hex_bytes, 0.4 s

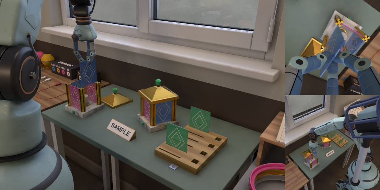R -227 316 1055, -1 100 1, -76 -1 65, 1, tips 0 -10 147, 7 4 147, -7 4 148. Base. Camera 547, 0 41 91, 100 1 0

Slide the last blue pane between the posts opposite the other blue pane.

7FD80287A7EC7FF800FFF800800800800800800800800800800800800
